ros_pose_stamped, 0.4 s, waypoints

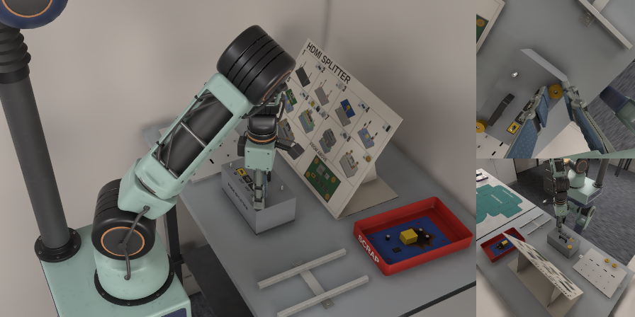R 386 162 961, 1 1 -100, -60 -80 -2, 25. Base. Camera -137 -770 1970, 34 69 -64, 89 -45 0
pose: {position: {x: 0.3857, y: 0.1621, z: 0.9611}, orientation: {x: -0.949, y: 0.315, z: -0.002, w: 0.007}}
gripper: {position: 0.0247}
base: {forward: 0.0000, left: 0.0000, turn_left: 0.000}

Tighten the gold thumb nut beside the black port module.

pose: {position: {x: 0.3849, y: 0.1625, z: 0.9600}, orientation: {x: -0.695, y: 0.719, z: 0.004, w: 0.004}}
gripper: {position: 0.0188}
base: {forward: -0.0001, left: -0.0001, turn_left: 0.000}
